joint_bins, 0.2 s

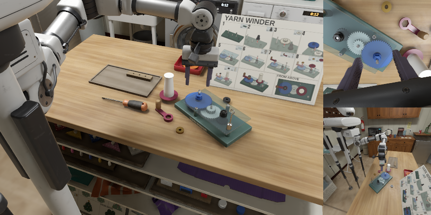R joints -17 103 91 103 78 86 80, 648 -289 980, 0 0 -100, -24 97 0, 58. Torso joints 663. Base. Camera -60 -451 1470, 71 29 -64, 37 -93 -1

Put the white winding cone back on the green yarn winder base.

104 123 125 130 133 132 207 133 128 128 128 128
